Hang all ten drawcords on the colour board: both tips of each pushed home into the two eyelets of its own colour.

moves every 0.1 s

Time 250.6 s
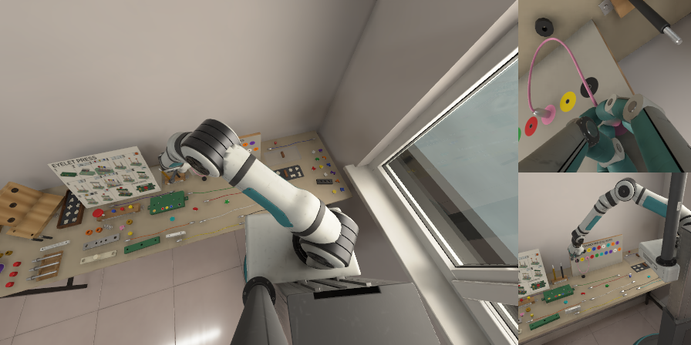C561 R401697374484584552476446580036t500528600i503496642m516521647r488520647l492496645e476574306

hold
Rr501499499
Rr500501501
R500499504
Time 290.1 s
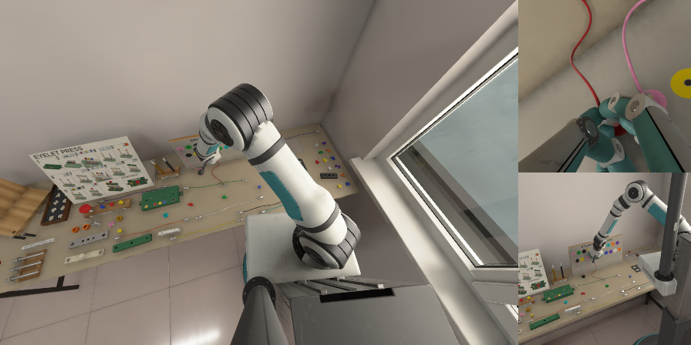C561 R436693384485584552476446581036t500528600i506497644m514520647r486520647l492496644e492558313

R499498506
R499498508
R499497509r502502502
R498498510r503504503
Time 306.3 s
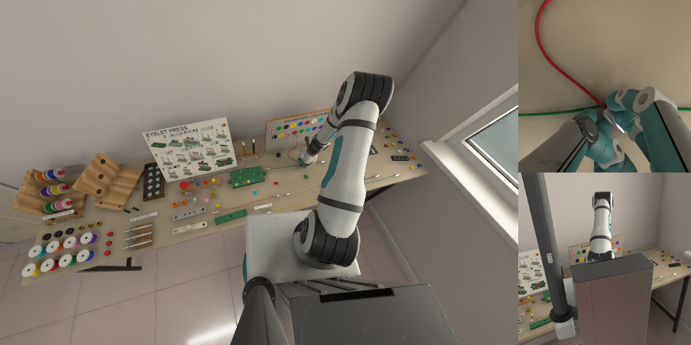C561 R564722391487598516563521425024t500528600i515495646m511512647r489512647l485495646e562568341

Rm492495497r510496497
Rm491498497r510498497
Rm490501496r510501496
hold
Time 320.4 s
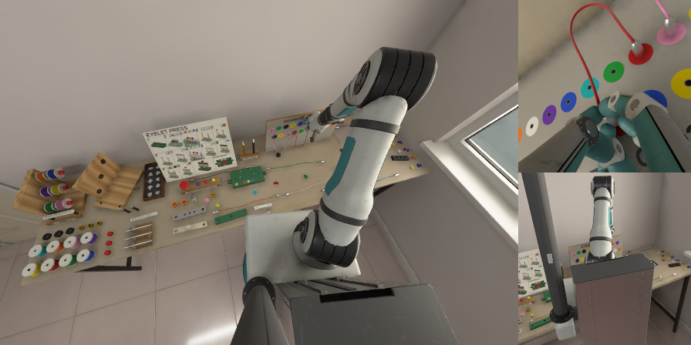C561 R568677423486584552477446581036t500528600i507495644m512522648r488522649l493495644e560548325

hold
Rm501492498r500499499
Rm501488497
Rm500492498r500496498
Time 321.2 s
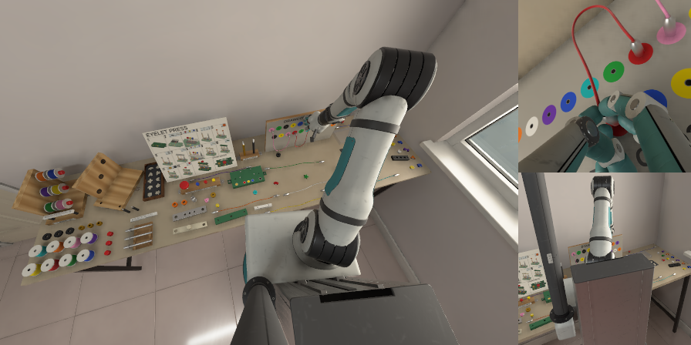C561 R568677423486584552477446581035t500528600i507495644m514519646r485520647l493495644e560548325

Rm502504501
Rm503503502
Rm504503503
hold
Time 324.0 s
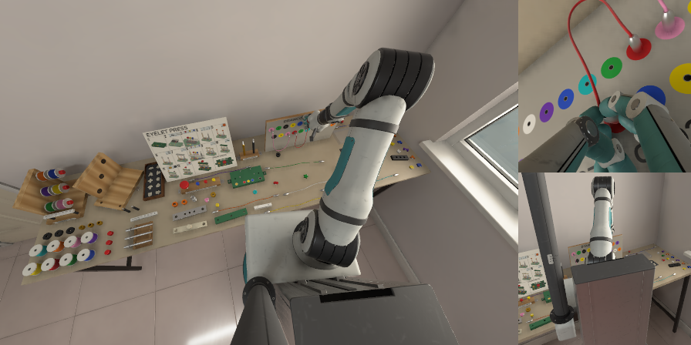C561 R568676425485583554477444580030t500528600i507495644m515515644r486515644l493495644e559549327

R501499496501500500500m499520503r499512505
R501498496m501524505r498516505
Rm501521505r497516504l519502486
hold
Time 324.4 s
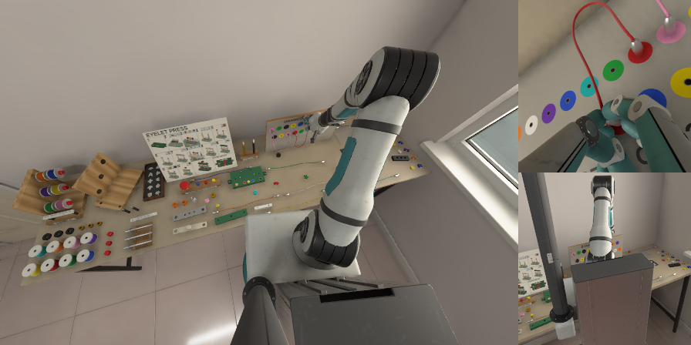C561 R568677422485583554477444579040t500528600i507500643m514524646r485525649l493500643e560547324

hold
Rm503493500r499493496
Ri501499499m504489499r498491496l498496502
R500497501i509497501m506487499r496490496l491495504
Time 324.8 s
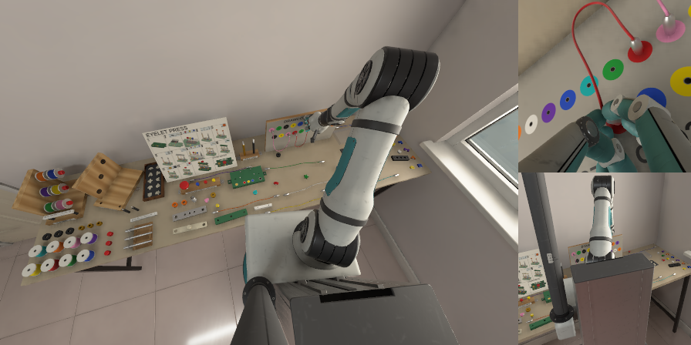C561 R568677422485583554477444579037t500528600i508499644m516520647r484520646l493499644e560547324

Ri510500500m502494499r499497498l488495504
Ri510500500m498503500r501502501l491497503
Ri505498502m497507501r502505502l497499501
Ri501497503
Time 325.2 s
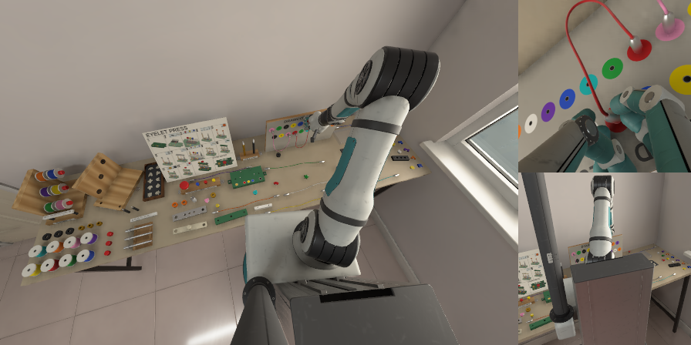C561 R568676422485583554477444579036t500528600i518499644m516518646r483519646l483495647e560547324

Ri498497502r501502501l501500499
Ri497498501l501500499
hold
hold
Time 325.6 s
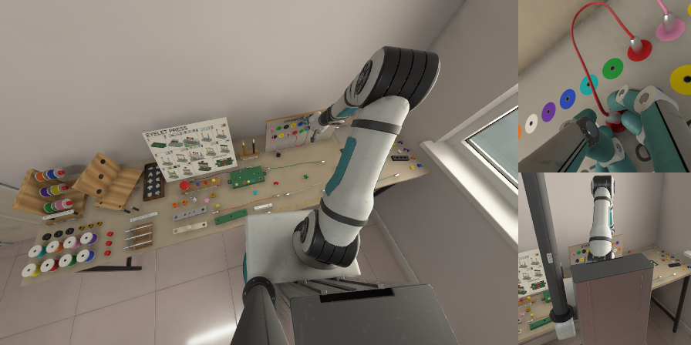C561 R569676422485583554477444580038t500528600i516495646m516520647r484521647l484495646e560547324

hold
hold
hold
hold
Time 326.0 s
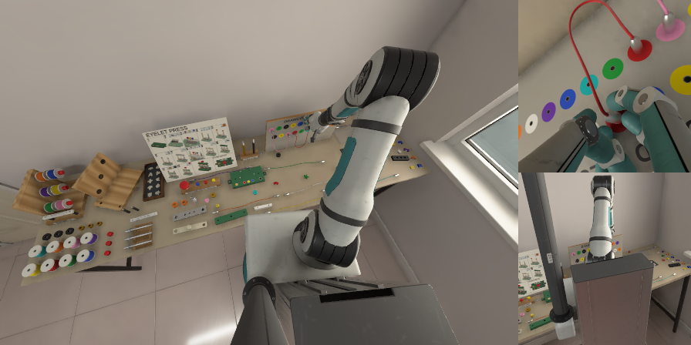C561 R569676422485583554477444580038t500528600i516495646m516520647r484521647l484495646e560547324

hold
hold
hold
R503495487
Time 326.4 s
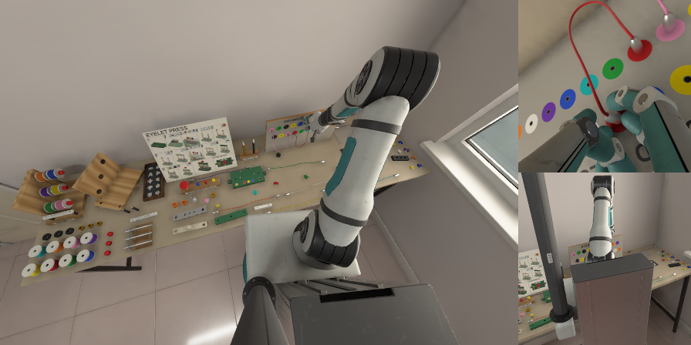C561 R569676422485583554477444580038t500528600i516495646m516520647r484521647l484495646e560547324

R508492475499501500500
R516493467497506500500
R522498465495511499500
R523503472493513498500
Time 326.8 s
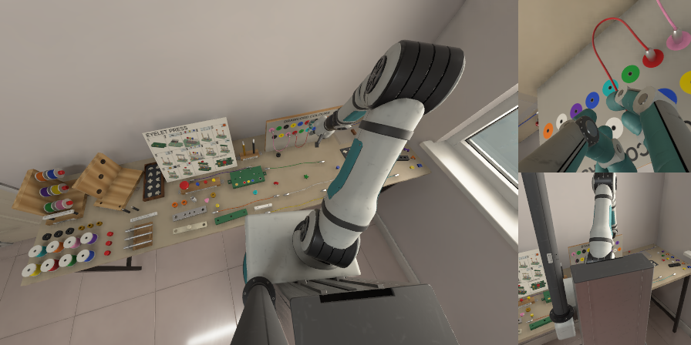C561 R575674410490585552484447583038t500528600i516495646m516521647r484521647l484495646e561542316

R520506481493513499500
R520508485493513499500
R520508485493513499500
R519507485493513500500
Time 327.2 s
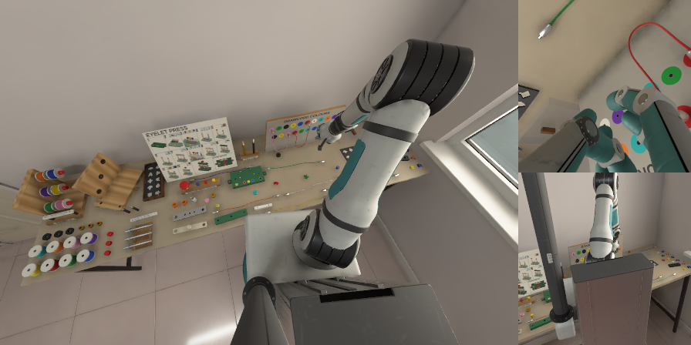C561 R584678402501590543500457590038t500528600i516495646m516521647r484521647l484495646e562541315

R519507485493513500500
R519507485493513500500
R518507486494513500500
R513504490496509500500
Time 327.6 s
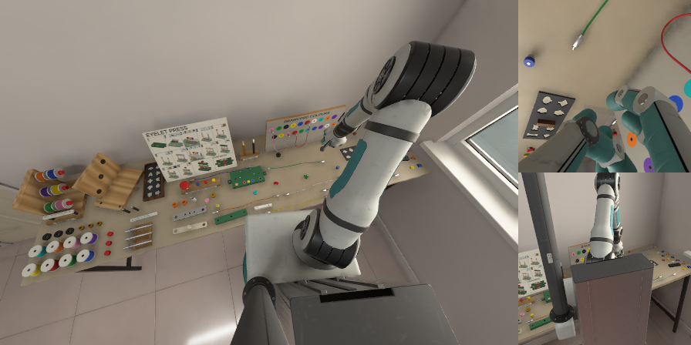C561 R593681396508594533518466592038t500528600i516495646m516521647r484521647l484495646e564542316

R506501496498504500500
hold
R500499499
hold
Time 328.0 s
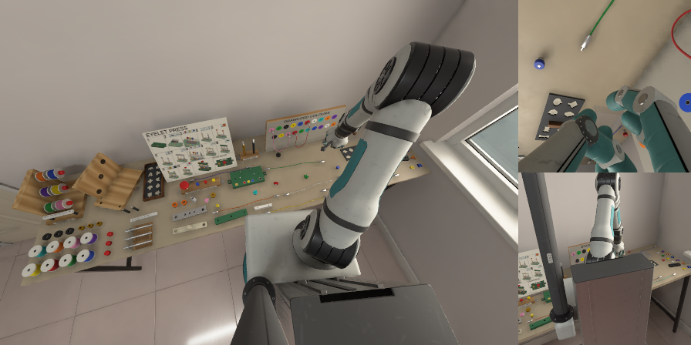C561 R594682395509594531521467592038t500528600i516495646m516521647r484521647l484495646e564543317

hold
hold
R499499499
hold
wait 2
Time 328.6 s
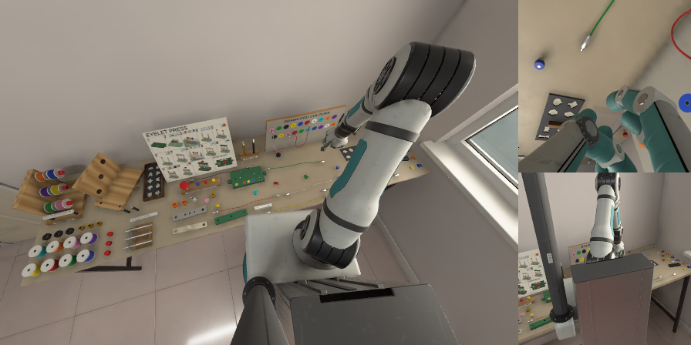C561 R594681395509594531521467592038t500528600i516495646m516521647r484521647l484495646e564543316

B499504500
B498513500
B496525500
B493537500
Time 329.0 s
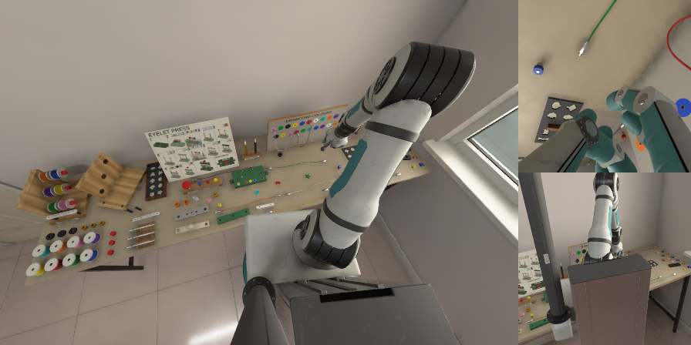C561 R593682395509595531521467592038t500528600i516495646m516521647r484521647l484495646e562543316

B491546500
R498499498 B491552500
B491555500
B490555500
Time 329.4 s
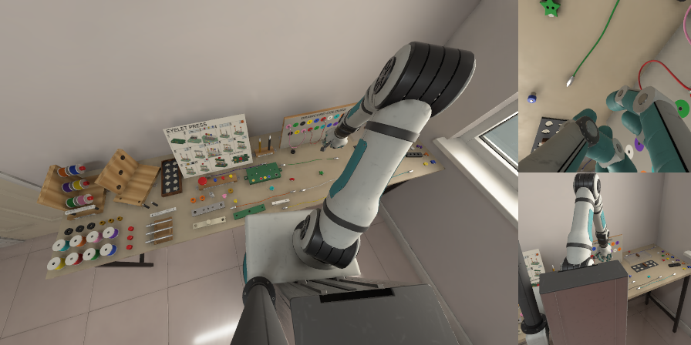C561 R594682395509594531521467592038t500528600i516495646m516521647r484521647l484495646e564543317

B490552500
B491546500
R501499499 B493538500
B495528500
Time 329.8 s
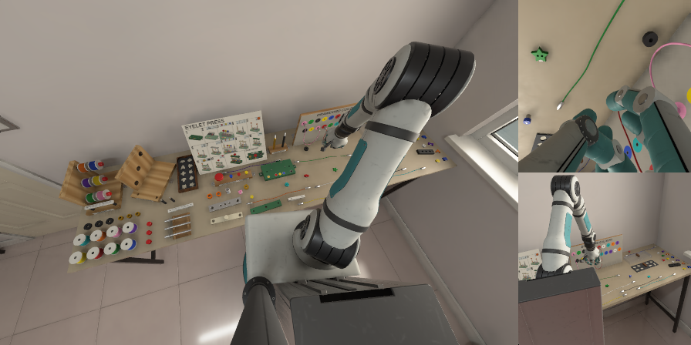C561 R595681395510594531521467592038t500528600i516495646m516521647r484521647l484495646e565543317

B497516500
hold
hold
hold
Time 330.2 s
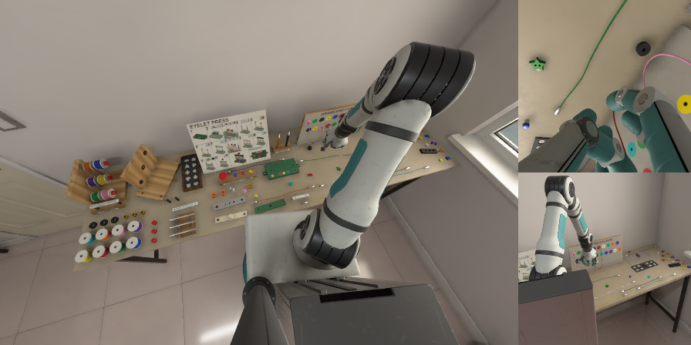C561 R594682395509594531521467592038t500528600i516495646m516521647r484521647l484495646e565543317

hold
hold
hold
hold
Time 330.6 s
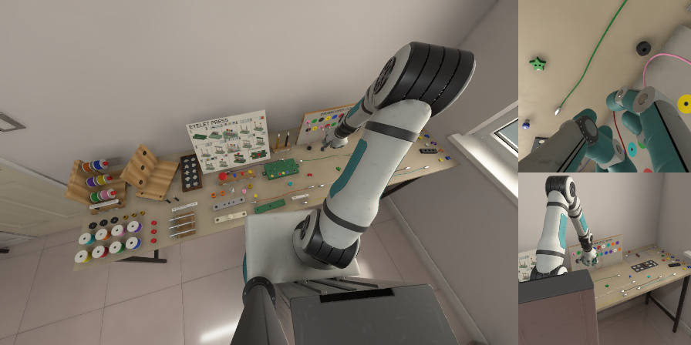C561 R594682395509594531521467592038t500528600i516495646m516521647r484521647l484495646e564543317

hold
R507503492499504500500
R514506484497509501500
R520510478496514502500
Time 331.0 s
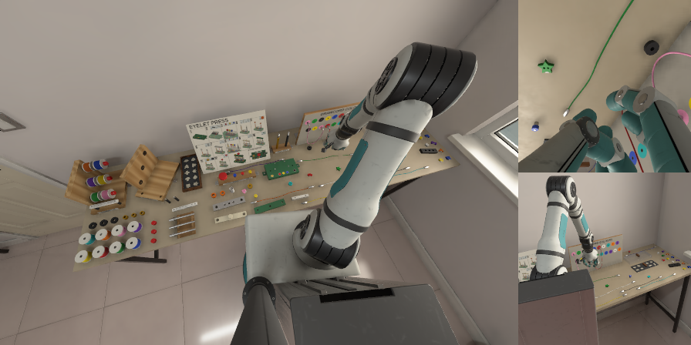C561 R597683392511595529527469591038t500528600i516495646m516521647r484521647l484495646e566543316

R525513473495518502500
R529515471495520502500
R531515471495521503500
R532515471495521504500
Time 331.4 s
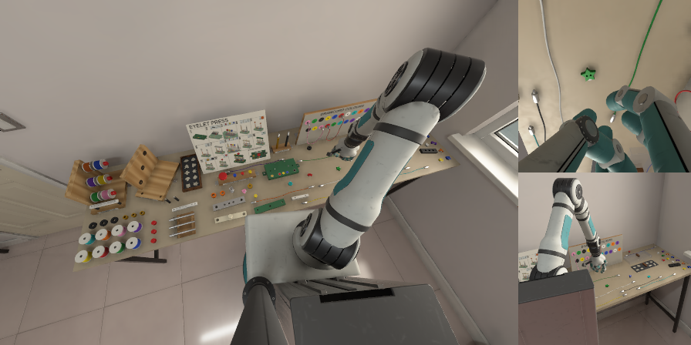C561 R609690380514597518554478581038t500528600i516495646m516521647r484521647l484495646e572546317

R533515472495521504500
R533515473495521504500
R534514475496521505500
R534514475497521505500
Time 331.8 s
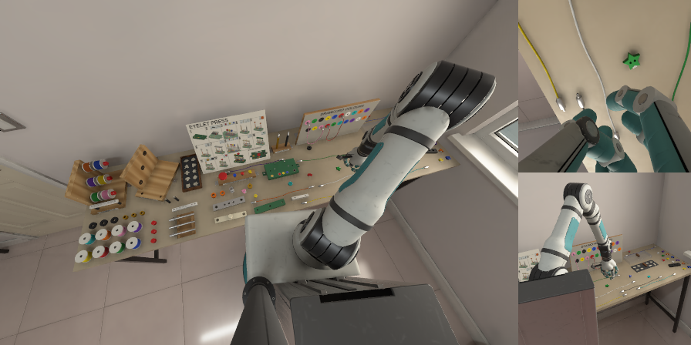C561 R624697369510599507578488561038t500528600i516495646m516521647r484521647l484495646e582551317

R533514476497521505500
R530512479498519505500
R526510482499516504500
R520508485499512503500
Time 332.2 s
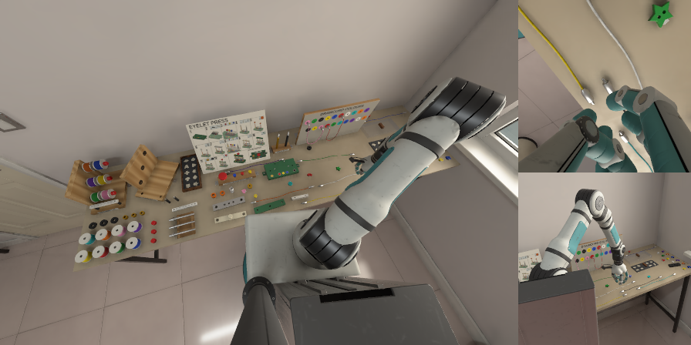C561 R637703360504600502593496536038t500528600i516495646m516521647r484521647l484495646e592558316

R514506489499509502500
R508502494500505501500
hold
hold
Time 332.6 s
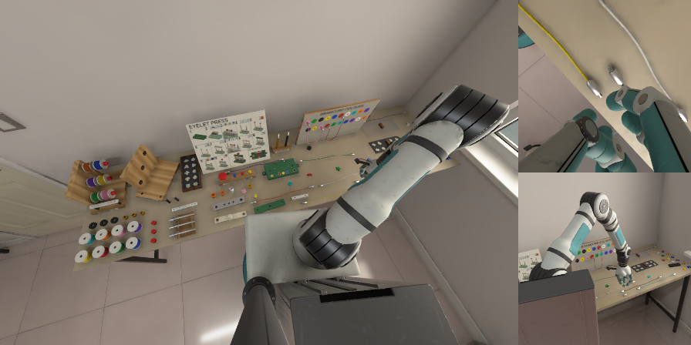C561 R641705357501600501596499528038t500528600i516495646m516521647r484521647l484495646e596560315

hold
R499499499
hold
R498504496500501500500
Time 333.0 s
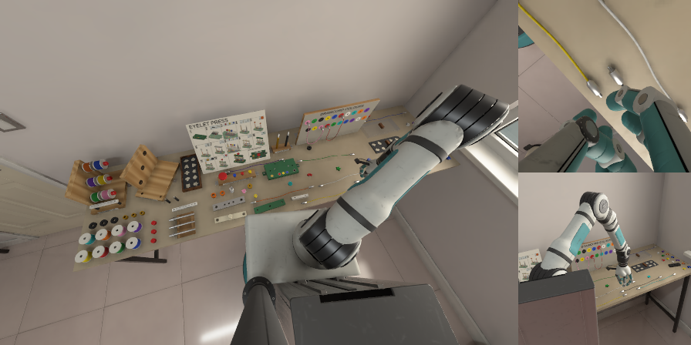C561 R641705357502600501596498528038t500528600i516495646m516521647r484521647l484495646e596560315

R495512491500502500500
R493520487500502500500
R493525486500502499500
R494526489
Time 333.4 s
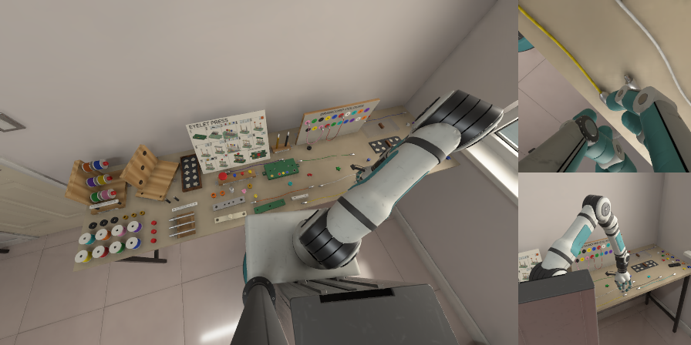C561 R639714352502600501597498525038t500528600i516495646m516521647r484521647l484495646e598563316

R496525493500501500500
R498521496
R499515498
R500508500
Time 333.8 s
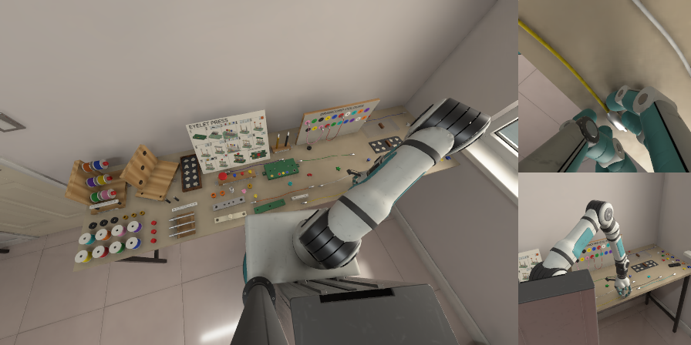C561 R638723350502600500597498524038t500528600i516495646m516521647r484521647l484495646e601570318

hold
hold
hold
Rm493493500r506492500
hold
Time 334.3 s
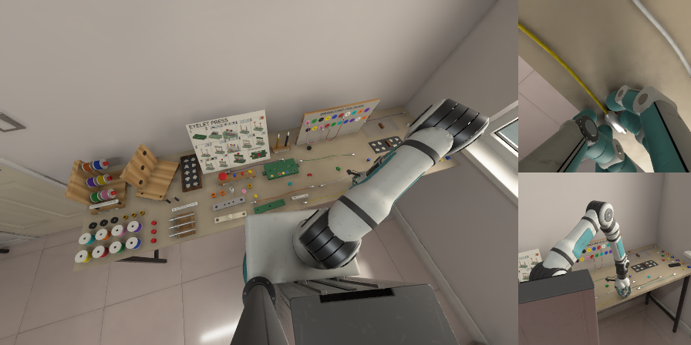C561 R639723351502600500597498524033t500528600i516495646m513518648r486518647l484495646e602570319

hold
Rm496494498r504495498
Rm494494497r507494498
Rm492493496r509494497
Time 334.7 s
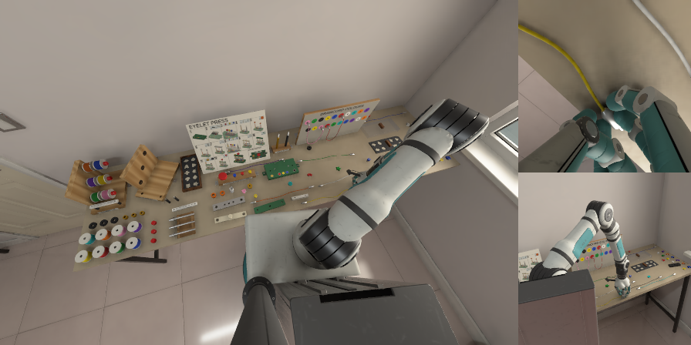C561 R638723351502600500597498524025t500528600i516495646m511512647r488512647l484495646e602570319

Rm491495495r511495496
Rm489497495r512498495
Rm488501495r512501495
hold
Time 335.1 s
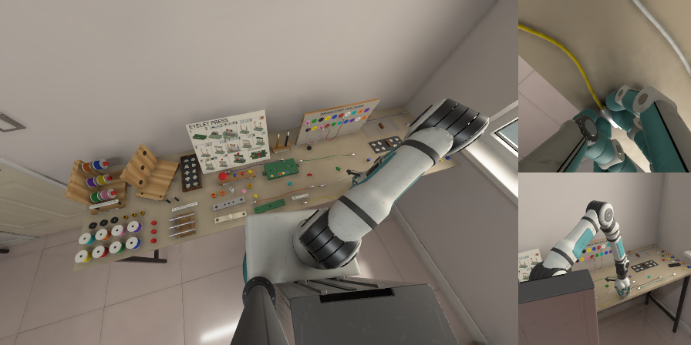C561 R638723351502600500597498524023t500528600i516495646m511511646r490511646l484495646e602570319

R499499499
hold
R499497499
R499489499
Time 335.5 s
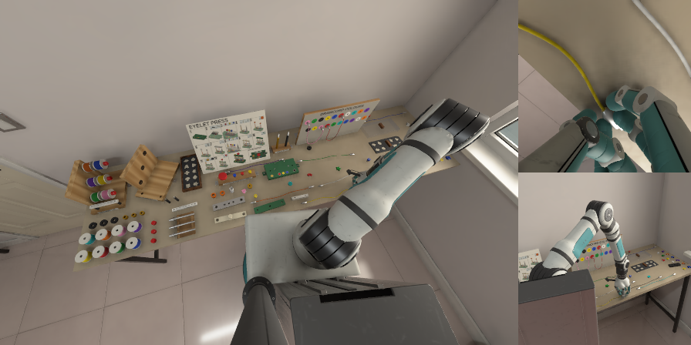C561 R638722351502600500597498524024t500528600i516495646m511512646r490512646l484495646e601570318

R499478498
R499463497
R498453497500498499500
R493448496501495497500
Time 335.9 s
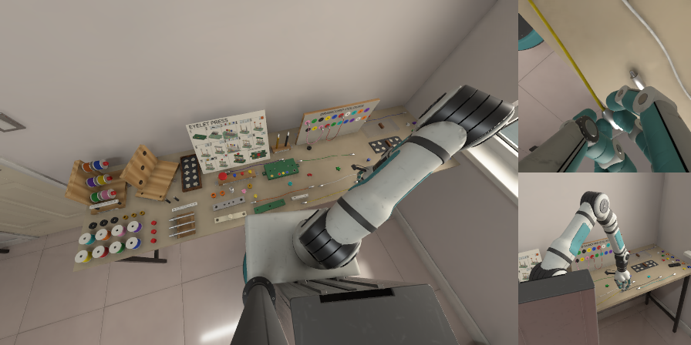C561 R638706350503600501596497527024t500528600i516495646m511512646r490512646l484495646e596559314

R488447494501492495500
R484447492502488494500
R482449492502486494500
R481449492503486493500
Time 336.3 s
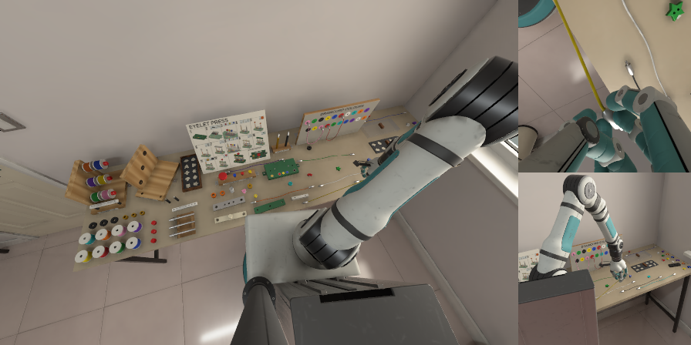C561 R631683347512599506589487543024t500528600i516495646m511512646r490512646l484495646e582542303

R481449492503485493500
R482450492504485494500
R483450492504486494500
R484450493504486494500
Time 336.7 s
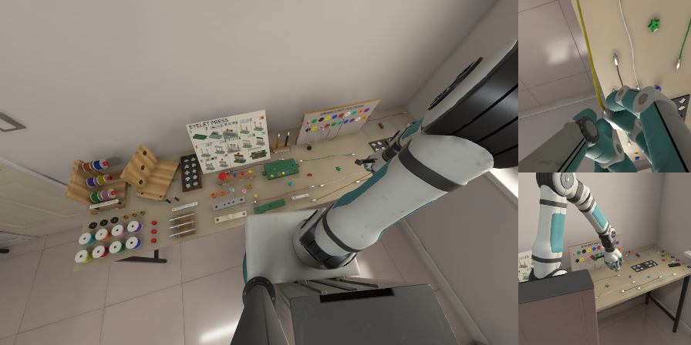C561 R624661344520597516576475560024t500528600i516495646m511512646r490512646l484495646e563529286

R484450496504485495500
R487450503503484496500
R491450512501484496500
R497454524498484498500
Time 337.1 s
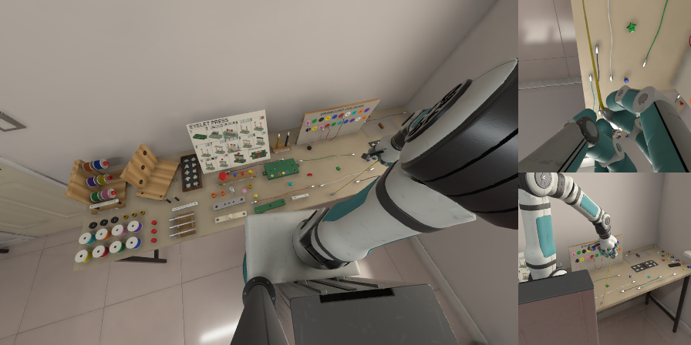C561 R619639348522595524557468576024t500528600i516495646m511512646r490512646l484495646e547525271

R503459533495485499500
R508464541493486499500
R510469545492487499500
R510474548492487499500
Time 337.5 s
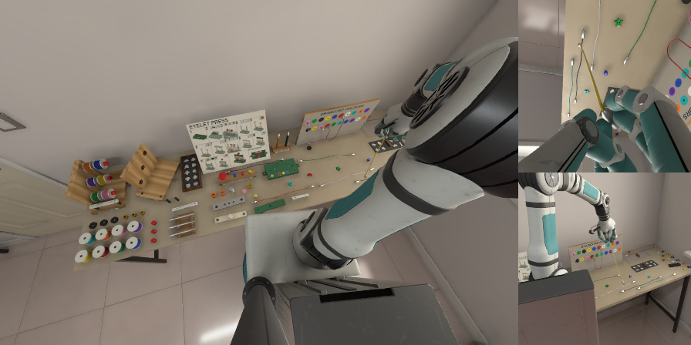C561 R622624365519597518539476589024t500528600i516495646m511512646r490512646l484495646e551525277

R509479549493486498500
R507489549496484498500
R505500549498482499500
R501516545501481501500
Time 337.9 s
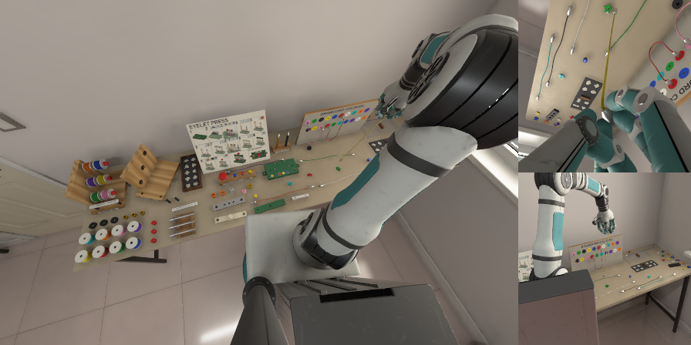C561 R624621387516597516514482597024t500528600i515495646m511512646r490512646l484495646e560530293

R499529540503481503500
R500532539505482505500
R501528540506485506500
R502520535506489506500
